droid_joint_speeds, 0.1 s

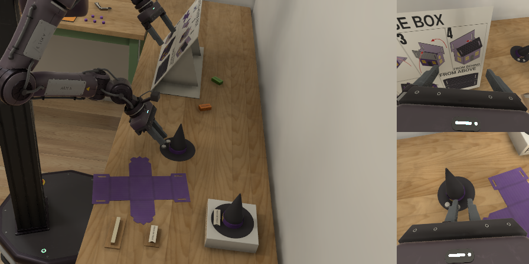R joints -37 22 -26 112 43 -36 -158, 333 -259 55, 61 -28 -75, -42 -91 0, 21. L joints 58 73 -99 126 -10 -27 -106, 439 144 205, 56 -43 -71, -60 -80 0, 110. Torso joints 881. Base. Camera 2 -1275 965, 32 71 -63, 94 -30 13

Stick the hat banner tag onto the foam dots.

[-0.30, 0.22, 0.81, 0.58, -0.71, -0.91, 0.44, 0.45, 0.02, 0.02, 0.01, 0.03, -0.03, -0.01, 0.02, 0.00, -0.010, 0.000, 0.000, 0.00]
